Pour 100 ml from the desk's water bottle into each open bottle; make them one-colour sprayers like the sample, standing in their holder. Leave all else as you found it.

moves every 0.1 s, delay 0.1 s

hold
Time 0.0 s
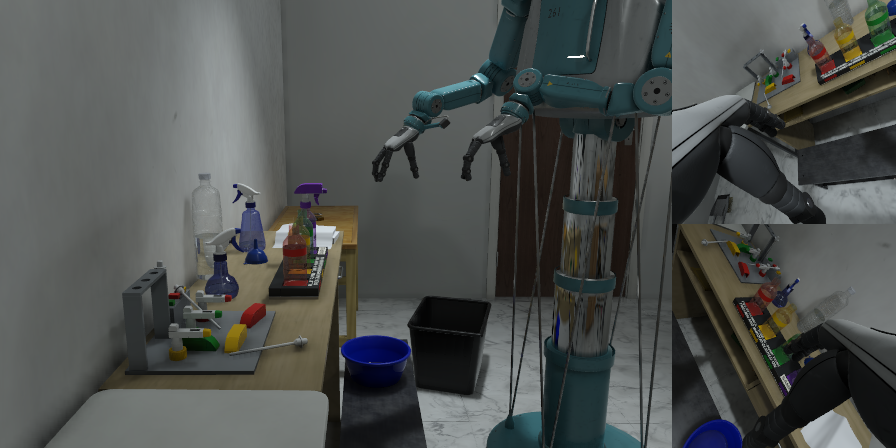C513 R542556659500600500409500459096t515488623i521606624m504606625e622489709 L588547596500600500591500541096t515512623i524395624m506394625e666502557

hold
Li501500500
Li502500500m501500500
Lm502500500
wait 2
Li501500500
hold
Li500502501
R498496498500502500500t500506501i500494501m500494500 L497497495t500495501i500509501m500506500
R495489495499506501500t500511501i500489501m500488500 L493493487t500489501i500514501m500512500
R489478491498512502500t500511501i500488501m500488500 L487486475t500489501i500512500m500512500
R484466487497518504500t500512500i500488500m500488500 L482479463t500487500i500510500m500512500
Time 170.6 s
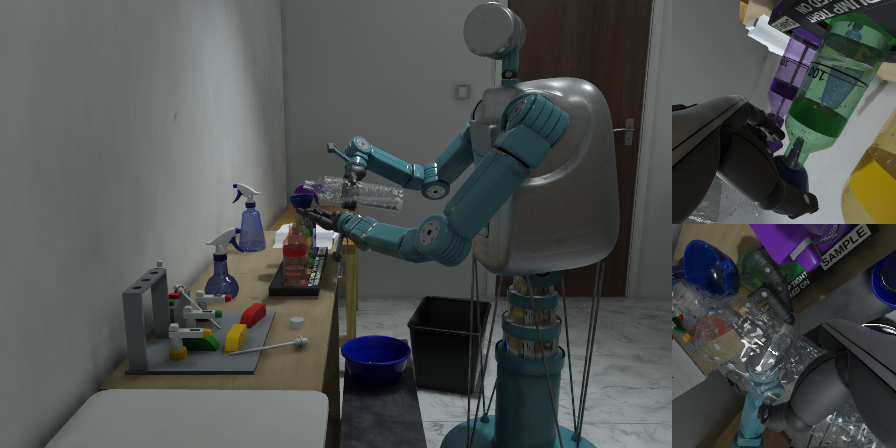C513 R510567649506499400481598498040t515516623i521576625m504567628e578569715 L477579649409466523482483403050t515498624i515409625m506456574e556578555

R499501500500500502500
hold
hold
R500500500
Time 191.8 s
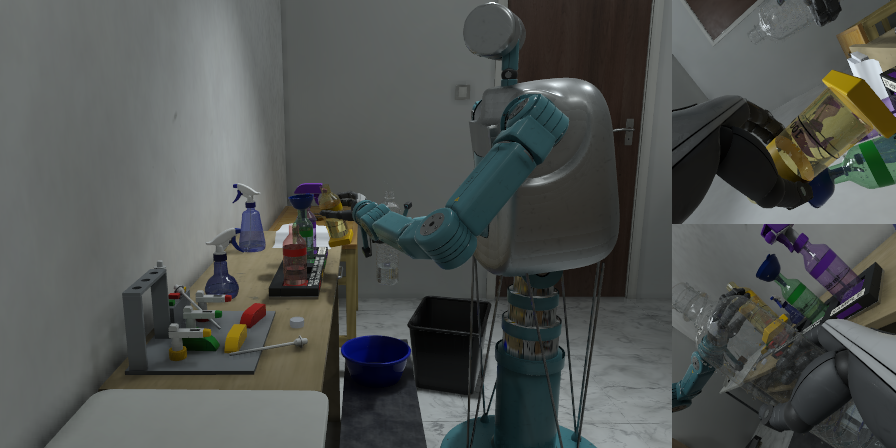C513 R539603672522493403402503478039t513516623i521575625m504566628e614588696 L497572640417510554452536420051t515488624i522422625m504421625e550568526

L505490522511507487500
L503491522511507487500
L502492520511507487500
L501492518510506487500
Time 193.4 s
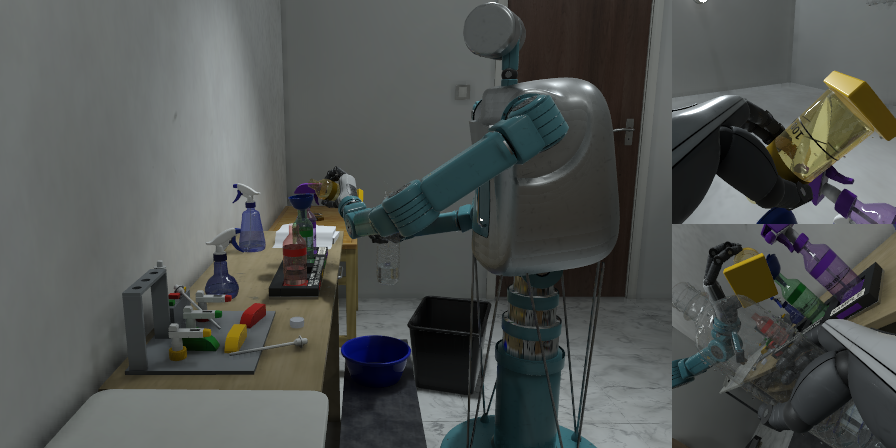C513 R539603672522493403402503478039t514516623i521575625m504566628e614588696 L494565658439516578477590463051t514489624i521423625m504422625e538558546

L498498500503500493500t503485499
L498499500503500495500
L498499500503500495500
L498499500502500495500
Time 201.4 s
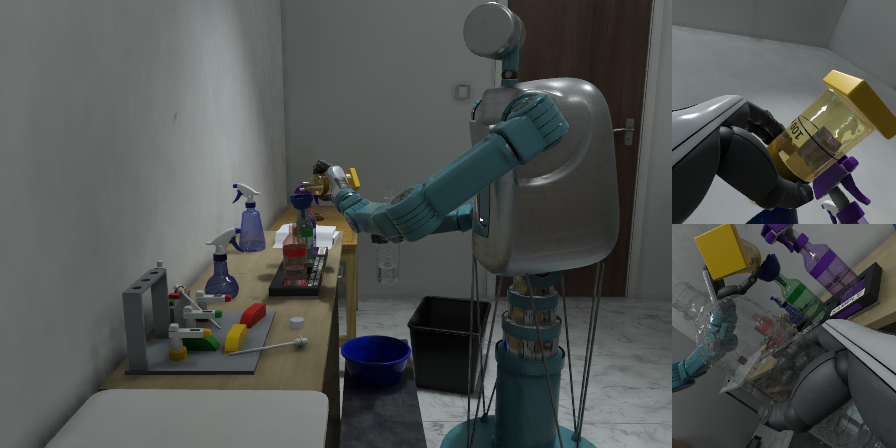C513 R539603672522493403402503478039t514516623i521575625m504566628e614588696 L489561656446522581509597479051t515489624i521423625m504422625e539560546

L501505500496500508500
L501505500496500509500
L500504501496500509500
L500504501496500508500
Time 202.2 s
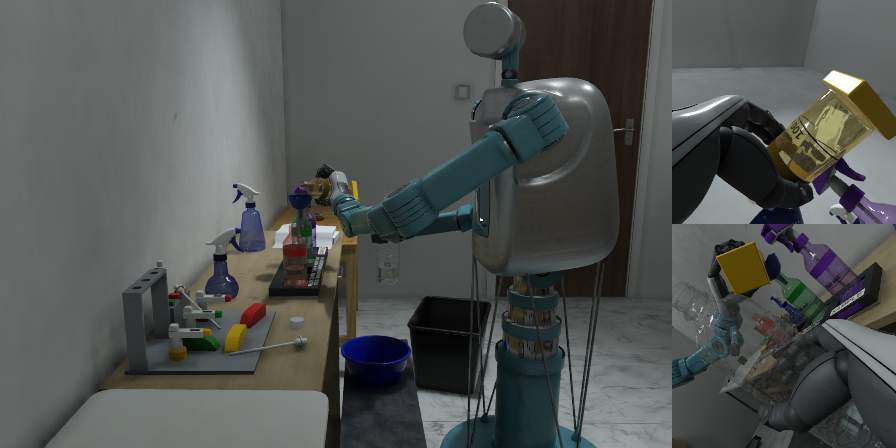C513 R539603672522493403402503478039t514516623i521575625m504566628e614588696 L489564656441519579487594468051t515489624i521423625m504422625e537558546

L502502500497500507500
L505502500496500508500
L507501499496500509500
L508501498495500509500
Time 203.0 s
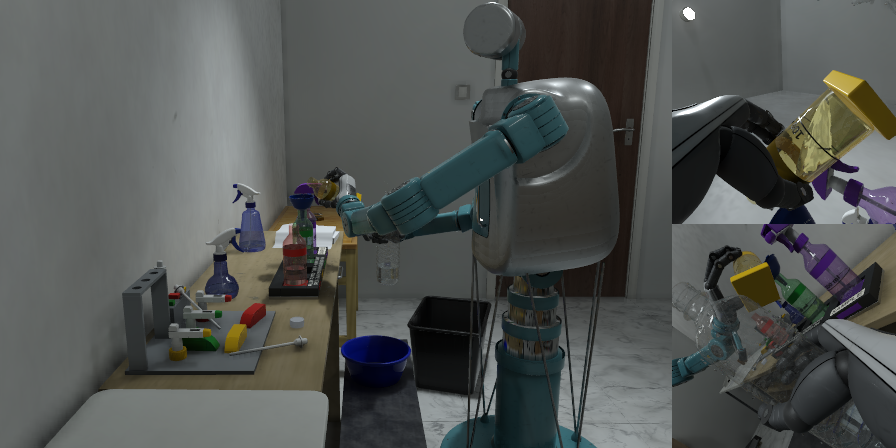C513 R539603672522493403402503478039t514516623i521575625m504566628e614588696 L494566655435515575464581453051t515489624i521423625m504422625e537556542

L508503491490497511500
L507503491489496511500
L506504489489496511500
L505505487489495511500
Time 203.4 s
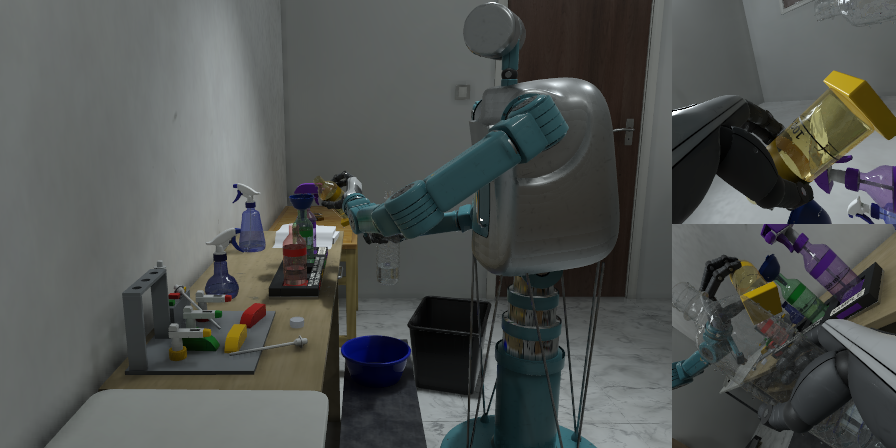C513 R539603672522493403402503478039t514516623i521575625m504566628e614588696 L497567651429516568456565439051t515489624i521423625m504422625e539558535

L503507483489494512500
L501508480489494513500
L499509478489494514500
L498509478489493514500
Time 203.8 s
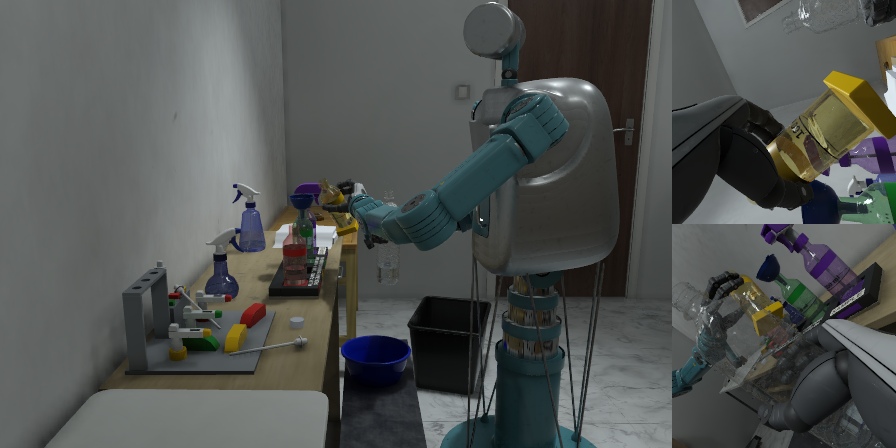C513 R539603672522493403402503478039t514516623i521575625m504566628e614588696 L497570643420512559451545425051t515489624i521423625m504422625e545562528

L495511479490493514500
L490513480490493513500
L485514481491493513500
L482515482492493512500
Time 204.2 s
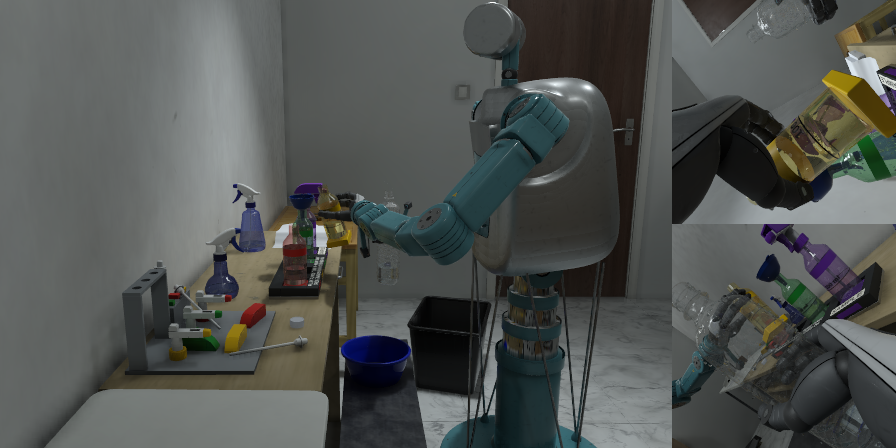C513 R539603672522493403402503478039t514516623i521575625m504566628e614588696 L493575634413505549453524415051t515489624i521423625m504422625e551567523

L481514483493494511500
L480514485494494510500
L481512489495495509500t500484499
L481510493496496507500
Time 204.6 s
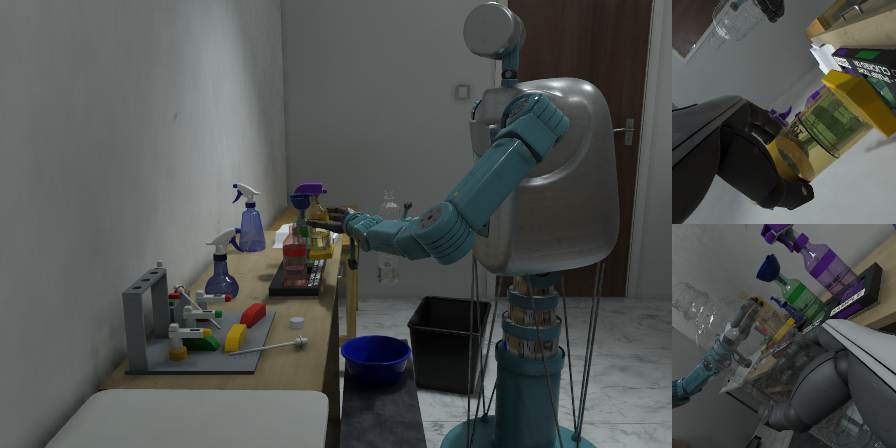C513 R539603672522493403402503478039t514516623i521575625m504566628e614588696 L485581627409496542458509410051t516489624i521423625m504422625e550566522

L481508496497497505500
L481507497497497505500
L483506498497498504500
L485506498498498503500
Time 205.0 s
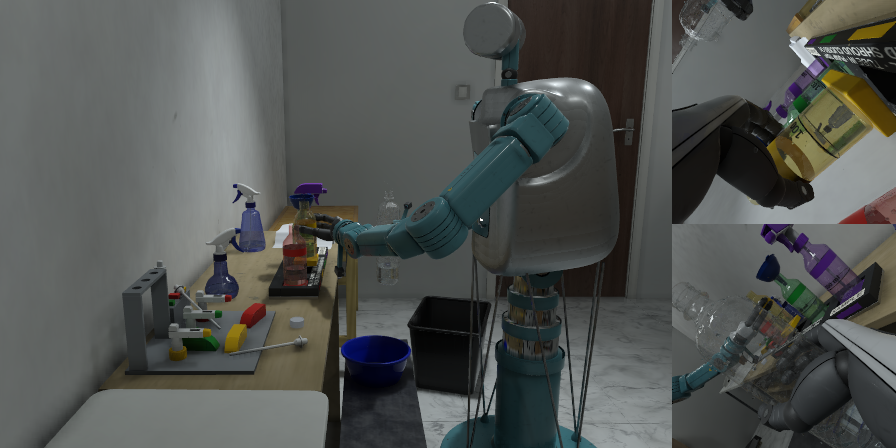C513 R539603672522493403402503478039t514516623i521575625m504566628e614588696 L477584625408491539461502408051t516488625i521423625m504422625e546563525

L491503499
hold
hold
Lt499485498m500506499
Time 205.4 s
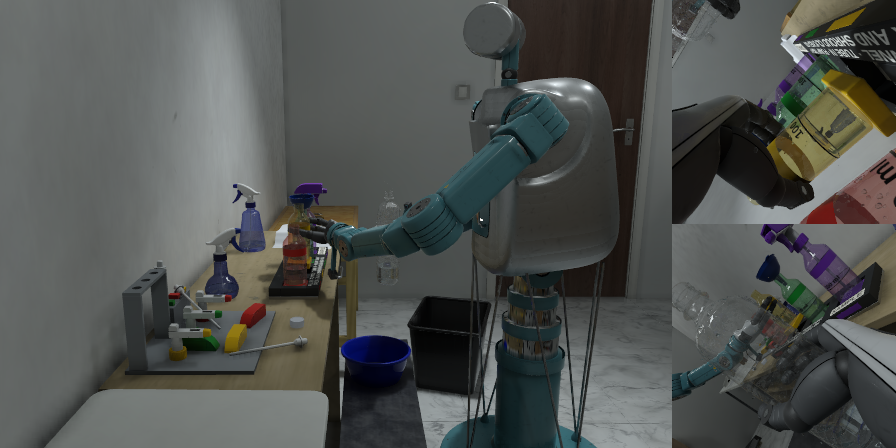C513 R539603672522493403402503478039t514516623i521575625m504566628e614588696 L475585625408490538462500408051t516488625i521423625m504422625e545563526

L500500499500500501500
hold
hold
L499502500499500499500
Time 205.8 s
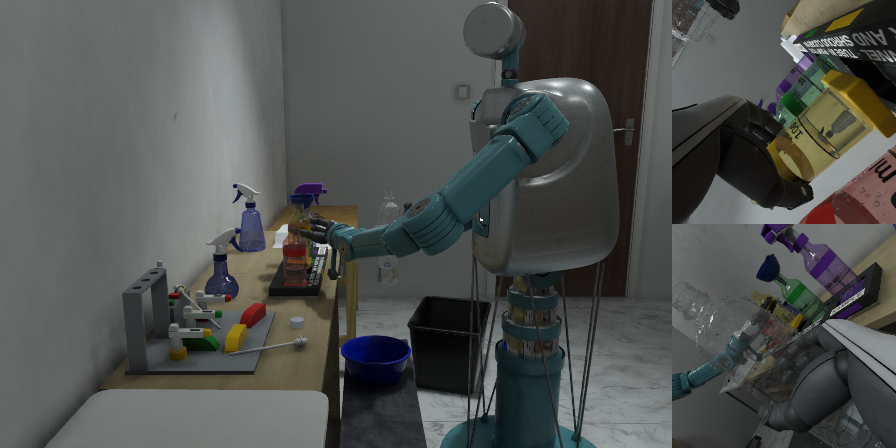C513 R539603672522493403402503478039t514516623i521575625m504566628e614588696 L475585625408489538462500408051t515489624i521423625m504422625e545563526

L499505500499501499500
L500506501
L500505500499501500500
hold
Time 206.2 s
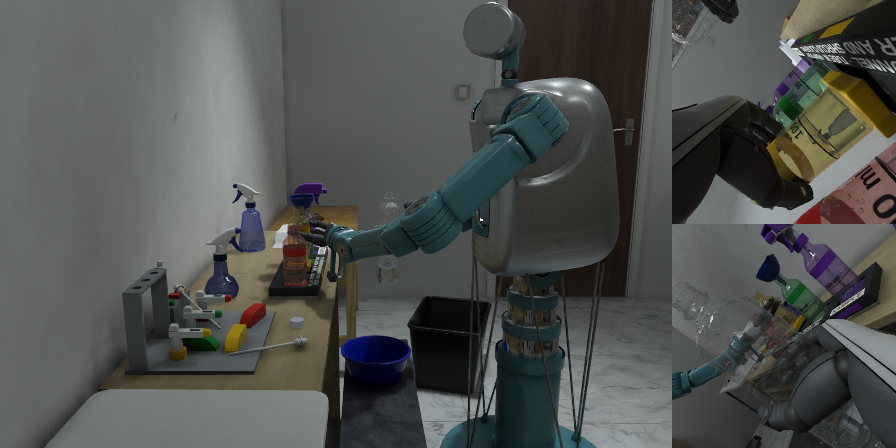C513 R539603672522493403402503478039t514516623i521575625m504566628e614588696 L475587625408491539461499408051t515489624i521423625m504422625e544562527

hold
L500500500
hold
hold
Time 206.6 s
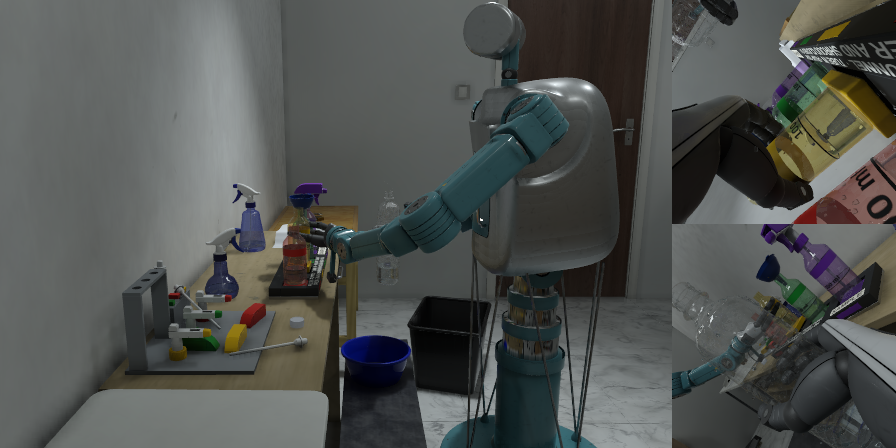C513 R539603672522493403402503478039t514516623i521575625m504566628e614588696 L475587625408491539461499408051t515489624i521423625m504422625e544562527

L500500501500500499500
L501501502
L501502501501500499500
L500503500
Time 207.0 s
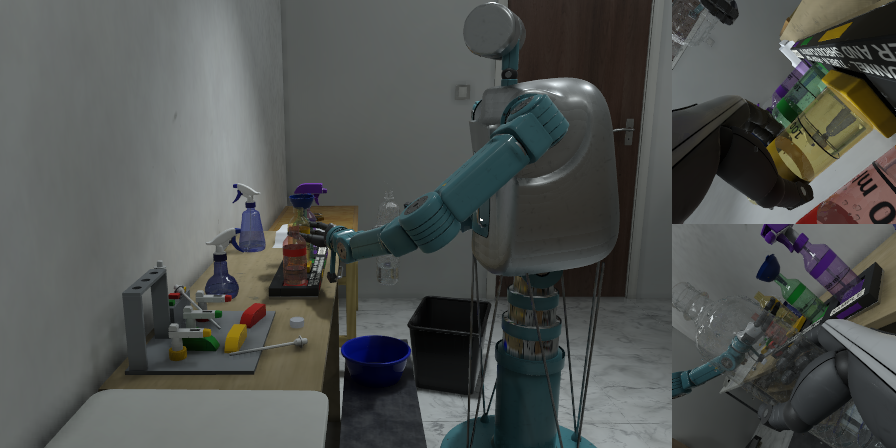C513 R539603672522493403402503478039t514516623i521575625m504566628e614588696 L475588625408492539461500408051t515489624i521423625m504422625e544562527

L500503500
L500503500
L501504500
L501505500
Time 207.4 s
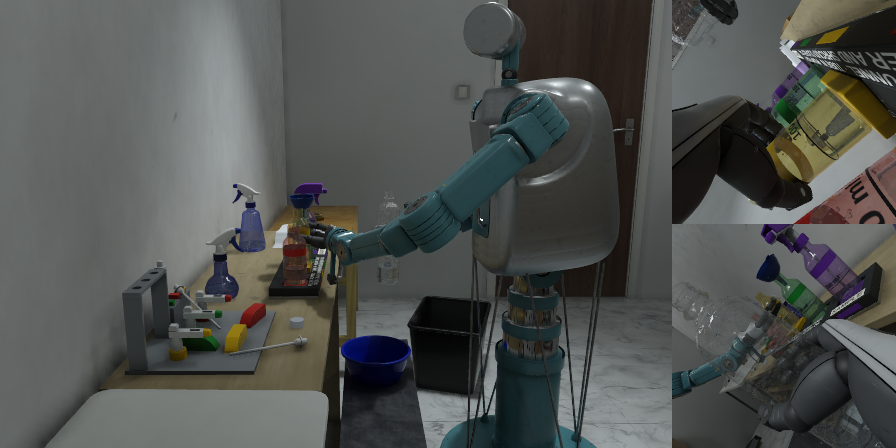C513 R539603672522493403402503478039t514516623i521575625m504566628e614588696 L475588625408491539461501408051t513489624i521423625m504422625e544562528

hold
Rt501524496 L501504500
hold
hold
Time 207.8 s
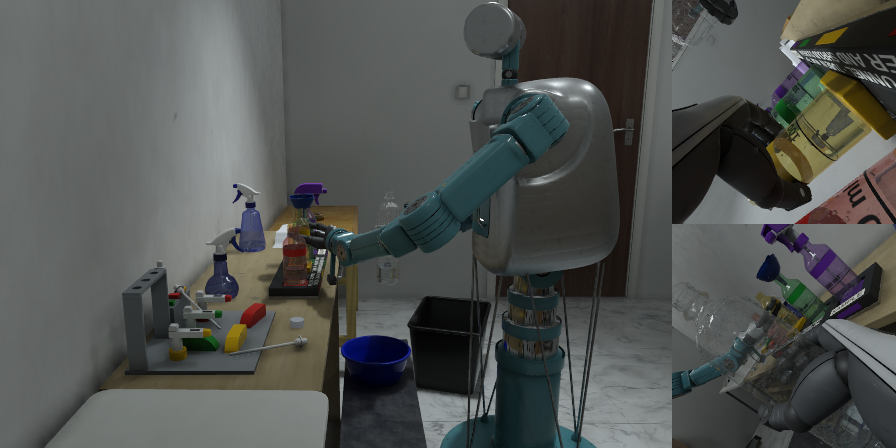C513 R539603672522493403402503478039t514516623i521575625m504566628e614588696 L475589625408491539461501408051t513489624i521423625m504422625e544562528

Lt503484499
hold
L501503500
L501501500
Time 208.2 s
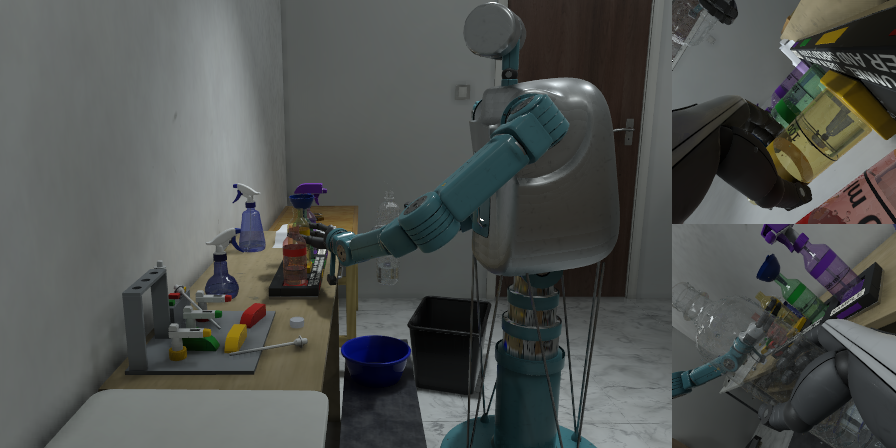C513 R539603672522493403402503478039t514516623i521575625m504566628e614588696 L475588625408491539461501408051t513489624i521423625m504422625e544562528

L501500500
L500499499
L500498500
hold
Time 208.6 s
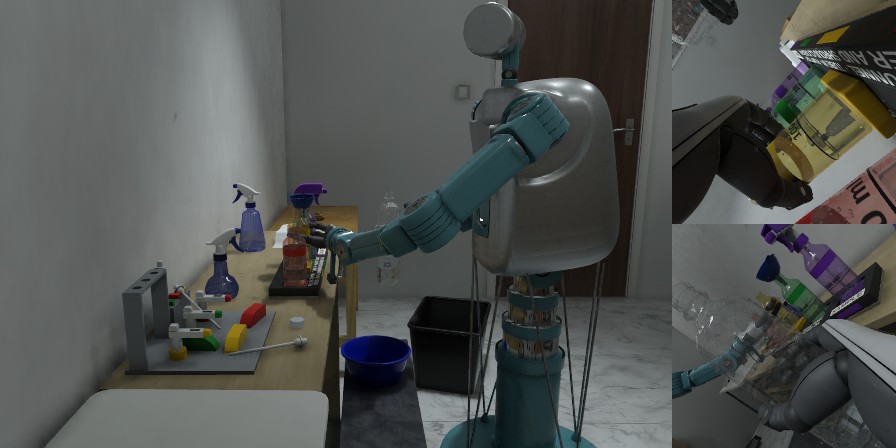C513 R539603672522493403402503478039t514516623i521575625m504566628e614588696 L475588625408492539461500408051t514489625i521423625m504422625e544562527

hold
L499498500499500499500
L498496501498500498500
L497496502497500497500
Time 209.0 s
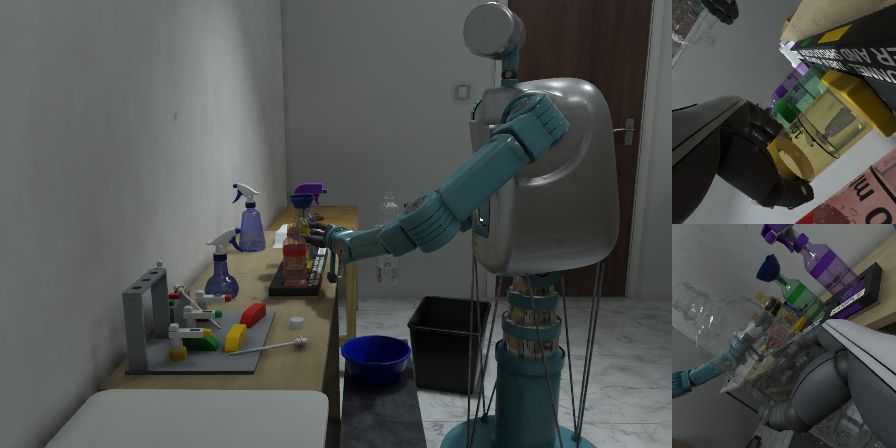C513 R539603672522493403402503478039t514516623i521575625m504566628e614588696 L474587625408494539461500408051t515489625i521423625m504422625e544561527

L497497502496500497500
L498498502497500498500
L499500501498500498500
L500502501
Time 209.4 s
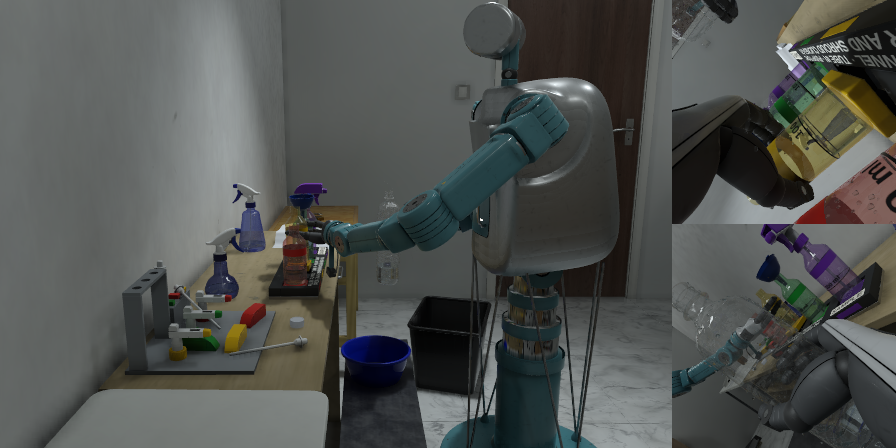C513 R539603672522493403402503478039t514516623i521575625m504566628e614588696 L473587626408499539461497408051t515489625i521423625m504422625e543561527

L500502500
L500502500
L500501500
L500501501
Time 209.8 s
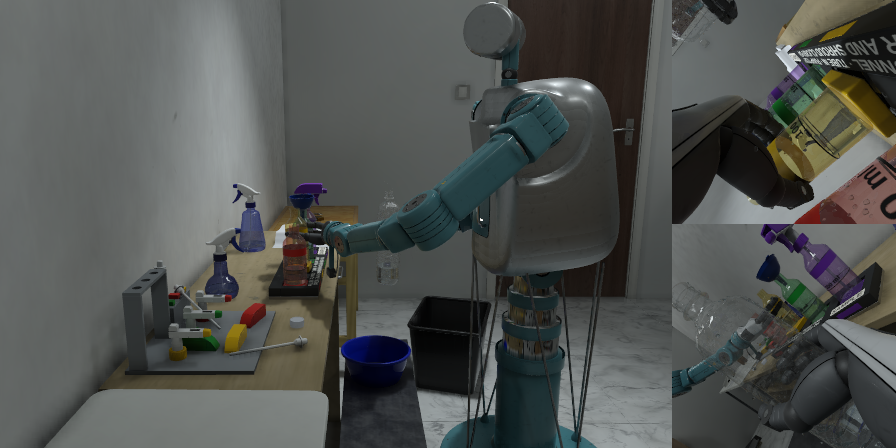C513 R539603672522493403402503478039t514516623i521575625m504566628e614588696 L473588626408500539461497408051t515489625i521423625m504422625e543561527

L499501502
L498501502
L498501502
hold
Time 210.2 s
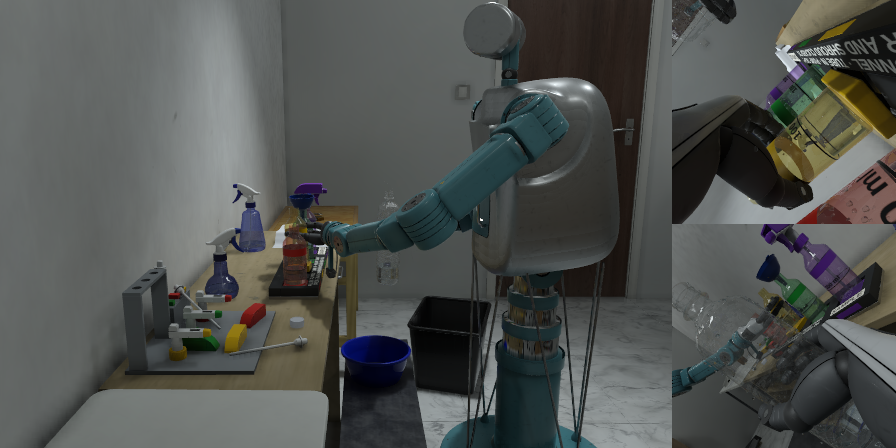C513 R539603672522493403402503478039t514516623i521575625m504566628e614588696 L473588627408500539461497408051t514489625i521423625m504422625e543560528

L500501500501500501500
L500502499
L501501498502501502500
L502501498503500502500
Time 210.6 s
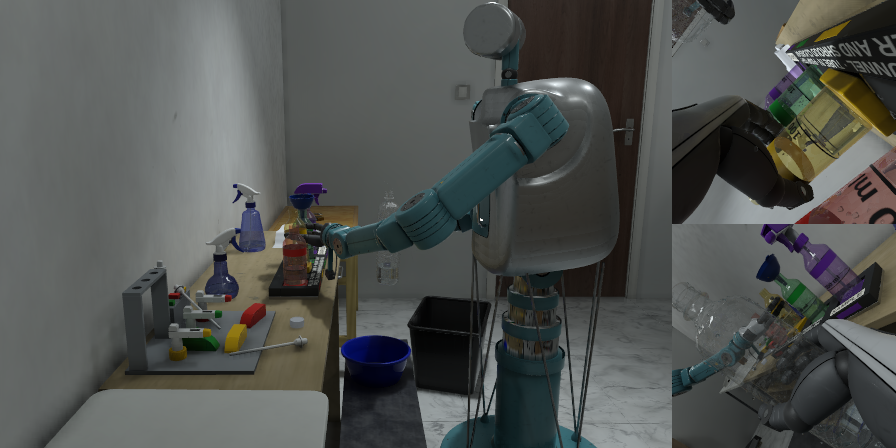C513 R539603672522493403402503478039t514516623i521575625m504566628e614588696 L473589627408498540460498408051t515489625i521423625m504422625e542560529

L502502497503500502500
L503503498502500502500
L502503497502500503500
L503504498502500502500
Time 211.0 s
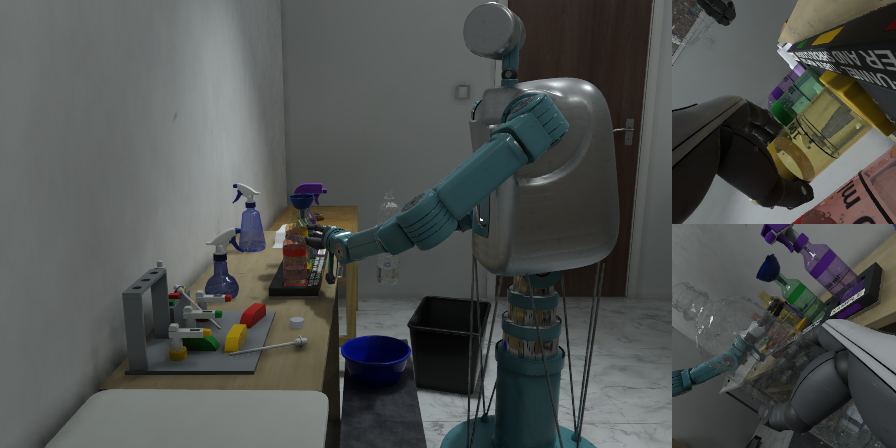C513 R539603672522493403402503478039t514516623i521575625m504566628e614588696 L474590626408493539460500408051t515489625i521423625m504422625e543561529

L502503498
hold
hold
hold
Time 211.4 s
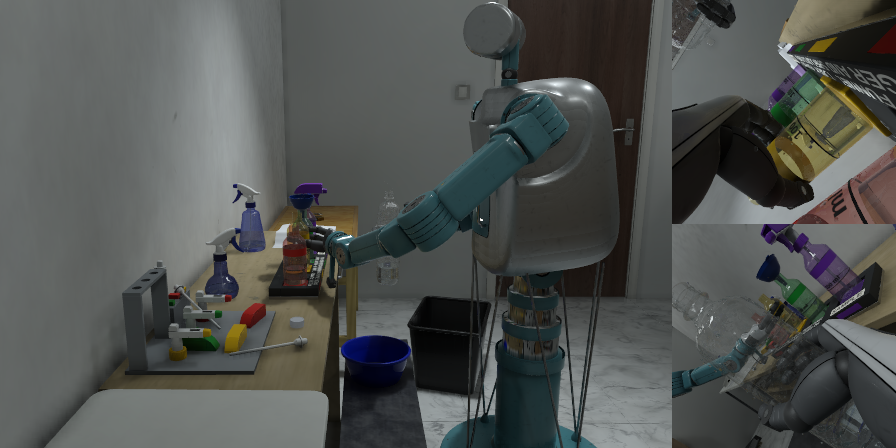C513 R539603672522493403402503478039t514516623i521575625m504566628e614588696 L474591625408492539460500408051t515489625i521423625m504422625e543562529

hold
L500503500
L500506500
L500507499
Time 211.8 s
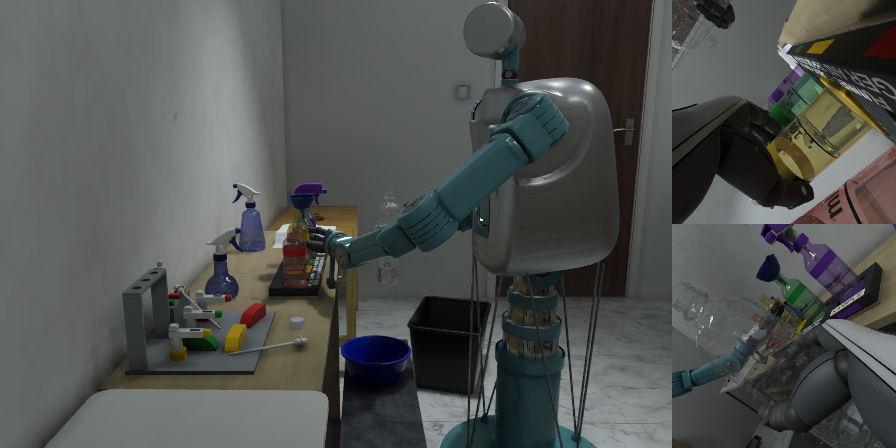C513 R539603672522493403402503478039t514516623i521575625m504566628e614588696 L474592625408492539460500408051t515489625i521423625m504422625e543562529

L501507499t500488499i500507499m500504499
Lt500496500i500502500m500501500e503505502
Lt500501500i500499500m500499500
L500501500500500500500t500502500i500499500m500499500
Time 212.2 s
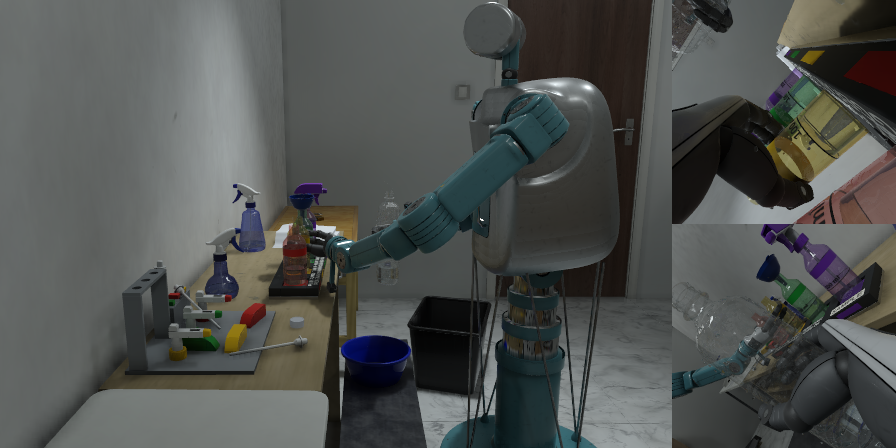C513 R539603672522493403402503478039t514516623i521575625m504566628e614588696 L475594625408492539460500408053t515489625i521421626m504421625e544563530

Lt501502500i500499500m500499500
Lt501502500i500498500m500498500
Lt500505500i500493500m500493500
Lt500510500i500487500m500488500
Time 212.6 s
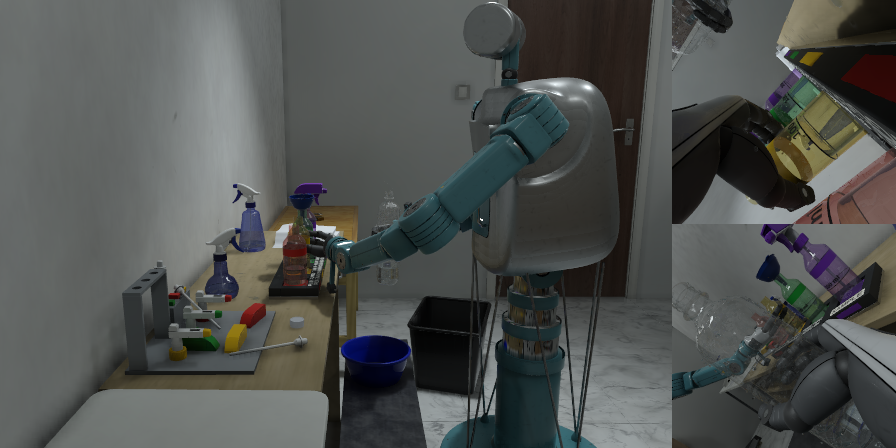C513 R539603672522493403402503478039t514516623i521575625m504566628e614588696 L474594625408492539460500408059t515492625i521418626m504418625e544563530

L500500500t500507500
hold
Li500499500
hold
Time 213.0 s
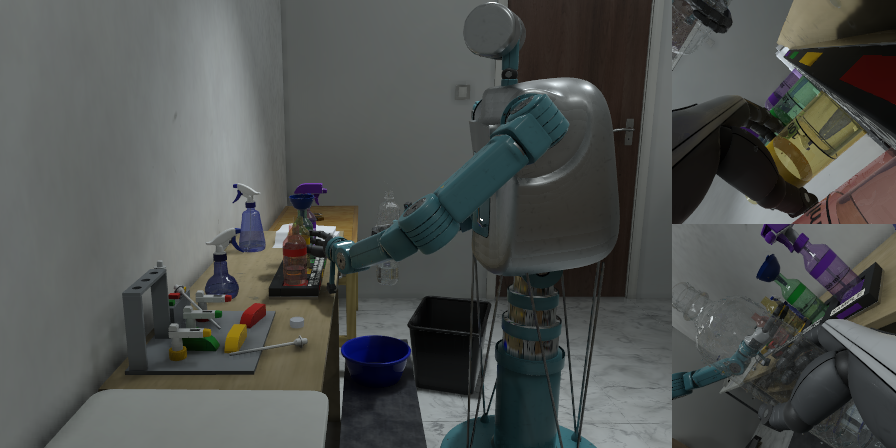C513 R539603672522493403402503478039t514516623i521575625m504566628e614588696 L474594625408492539460500408076t515499625i521407626m504408625e544563530

hold
hold
hold
L506500497
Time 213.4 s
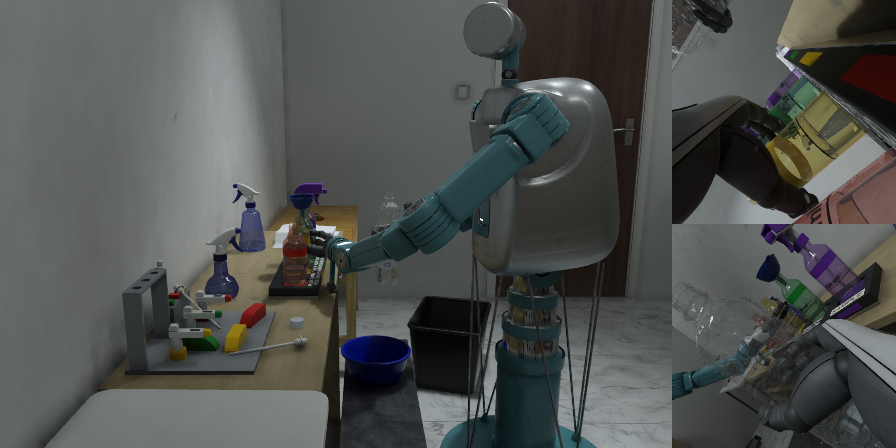C513 R539603672522493403402503478039t514516623i521575625m504566628e614588696 L474594625408492539460500408076t515499625i521408626m504408625e544563530

L512500494
L518500491
L521500490
L525501488
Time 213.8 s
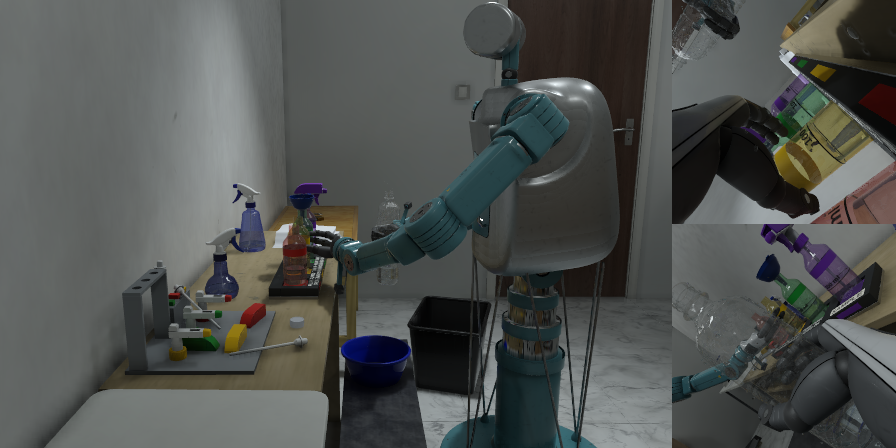C513 R539603672522493403402503478039t514516623i521575625m504566628e614588696 L481594622408492539460500408076t515499625i521408626m504408625e549565524

L528502487
L525501488
L519501491
L510501495
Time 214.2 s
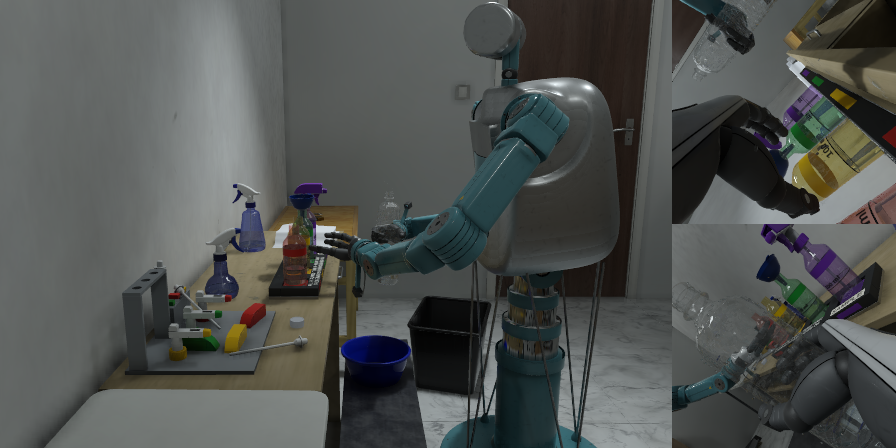C513 R539603672522493403402503478039t514516623i521575625m504566628e614588696 L491594618408492539460500408076t515499625i521408626m504408625e556568517

hold
L500499500
hold
Rt503524496
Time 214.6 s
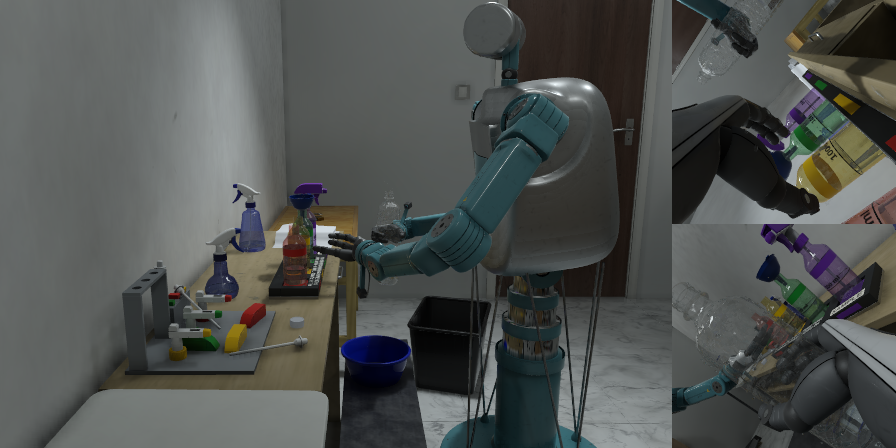C513 R539603672522493403402503478039t514516623i521575625m504566628e614588696 L492594617408492539460501408076t515499625i521408626m504408625e556568516

Li500499500m500501500
Lt500503500i498496500m500513497
Lt500508499i496491499m501535482
Lt500511499i495489498m501542463
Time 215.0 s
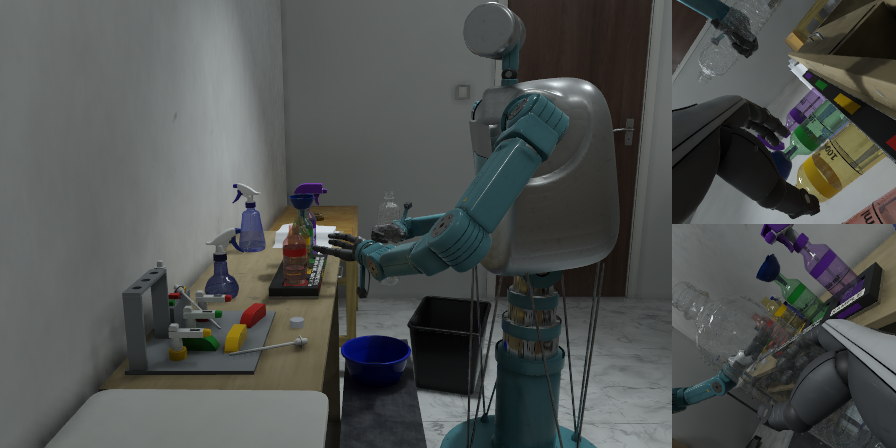C513 R539603672522493403402503478039t515516623i521575625m504566628e614588696 L492594617408492539460501408073t515502625i520403626m504424621e556568516

Lt500510498i496491498m502533454
Lt500506499m501515468
hold
Lm500501495
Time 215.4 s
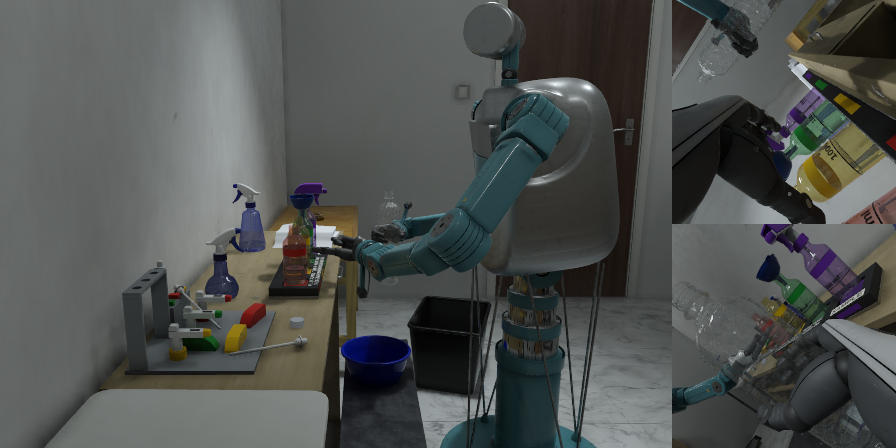C513 R539603672522493403402503478039t515516623i521575625m504566628e614588696 L492594617408492539460501408072t515512623i516394624m506456576e556568516

Lm500500498
hold
L500498502501500501500t500495502i499510502
L500494507502500504500t500489502
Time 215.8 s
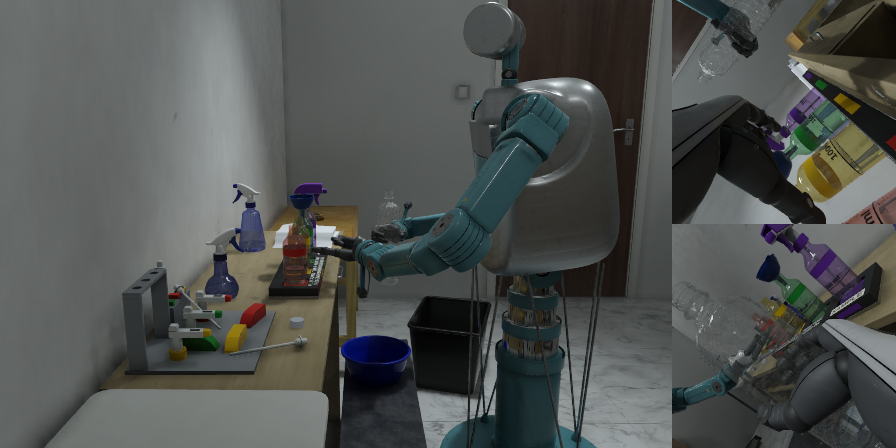C513 R539603672522493403402503478039t515516623i521575625m504566628e614588696 L492594618409491539460501408070t515511623i515396624m506456574e556568517

L499487514503499508500t500489501i500509501
L499480522504498512500t500495500i500504500
Rt501524496 L499476532506496515500i501500500
L499474541507493517500t500497500i500505500m500500499
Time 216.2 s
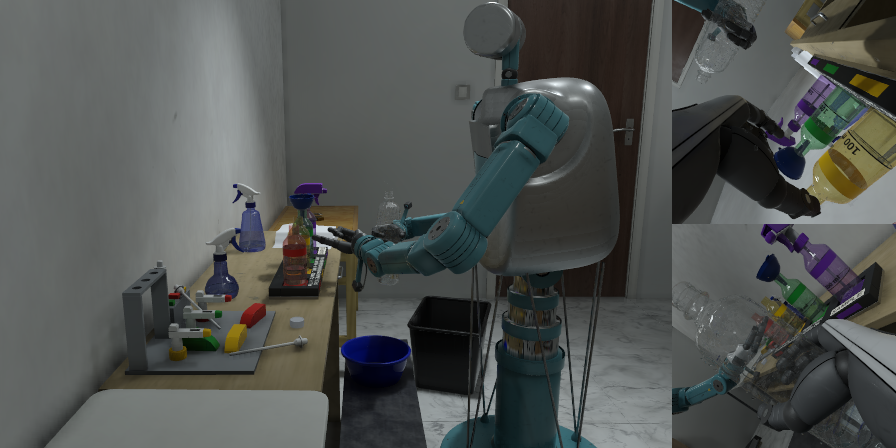C513 R539603672522493403402503478039t515516623i521575625m504566628e614588696 L492586626410474536463500407056t515502624i515405625m506456574e555572525

L499478545506491516500t500499500i500501500m501500500
L500486544505489513500
L500493537503489509500i500498500m500500501
L500498527502491505500
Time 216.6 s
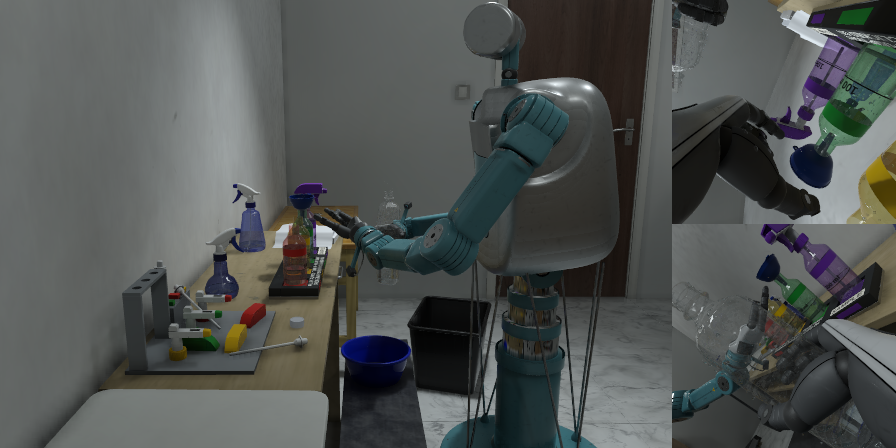C513 R539603672522493403402503478039t515516623i521575625m504566628e614588696 L491579644413455521477500403054t515500625i515407625m507457574e558579547

L500500516501495502500i500499500
L500501506500498501500
L500500501
hold
